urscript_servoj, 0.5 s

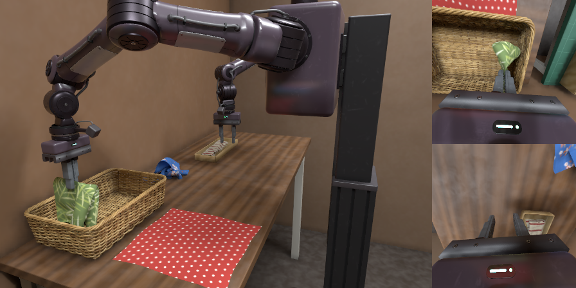R joints 97 64 -118 116 -69 -7 40, 390 -282 118, -1 0 -100, 99 17 0, 40. L joints 106 44 -129 70 -68 18 -64, 562 392 170, 0 4 -100, 0 100 4, 3. Torso joints 778. Base. Camera -85 927 489, 39 -88 -29, -92 -39 -3
servoj([1.6865, 1.1112, -2.0627, 2.0179, -1.1973, -0.1140, 0.6990]) # right
rq_move(161) # right
servoj([1.8454, 0.7720, -2.2594, 1.2253, -1.1858, 0.3105, -1.1186]) # left
rq_move(249) # left
set_torso([0.778])
set_base([0.000, 0.000, 0.0000])

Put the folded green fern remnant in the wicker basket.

servoj([1.6877, 1.1114, -2.0621, 2.0191, -1.1990, -0.1134, 0.7000]) # right
servoj([1.7390, 0.7116, -2.2003, 1.2426, -1.1659, 0.1933, -1.0247]) # left
rq_move(247) # left
